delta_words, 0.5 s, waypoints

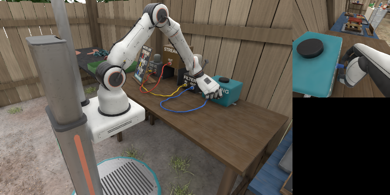R 466 533 984, 34 89 29, 50 9 -86, 3, tips 21 49 155, 26 84 157, 9 64 89, -15 62 79, -32 60 72. Base. Camera 579, 0 48 88, 100 1 0

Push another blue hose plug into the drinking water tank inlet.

R left 6 up 18 near 6 tipleft 1 open 13t502491499i499509500m500499507r500497504l501498503 B500500500
